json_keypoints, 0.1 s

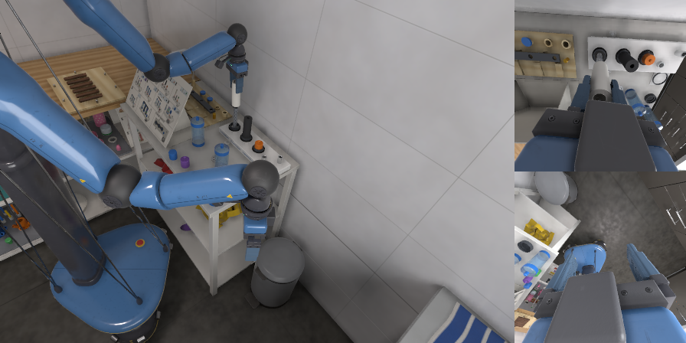R 592 -300 270, 0 0 -100, 0 -100 0, 94. L 549 438 250, 4 2 -100, 49 -87 0, 36. Base. Camera 523 -698 931, 10 69 -72, 99 -4 11
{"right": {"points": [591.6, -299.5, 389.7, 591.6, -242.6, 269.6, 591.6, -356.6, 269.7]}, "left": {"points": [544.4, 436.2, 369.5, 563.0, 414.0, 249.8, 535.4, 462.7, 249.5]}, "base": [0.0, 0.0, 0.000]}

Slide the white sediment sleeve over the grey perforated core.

{"right": {"points": [591.5, -299.8, 389.6, 591.5, -242.8, 269.6, 591.5, -356.8, 269.6]}, "left": {"points": [552.7, 443.3, 362.3, 564.5, 424.4, 242.3, 542.6, 463.1, 242.3]}, "base": [0.1, -0.1, 0.000]}
